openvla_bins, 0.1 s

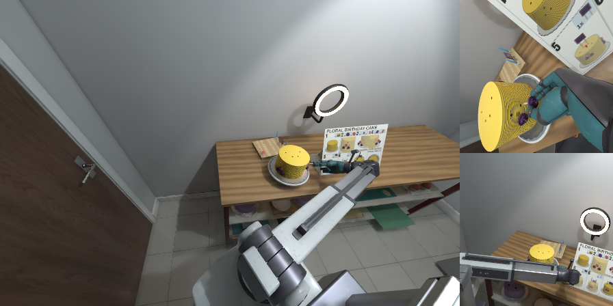R 501 65 890, -98 4 21, 21 -3 98, 20, tips 15 29 122, 23 64 123, 7 64 123, -8 29 64, -17 31 56. Base. Camera 1655, 0 -71 -71

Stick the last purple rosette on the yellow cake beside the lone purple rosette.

126 128 128 129 127 128 14 128 128 128 128 128 128 128 128 128 128 128 128 128 128 128 128 128 128
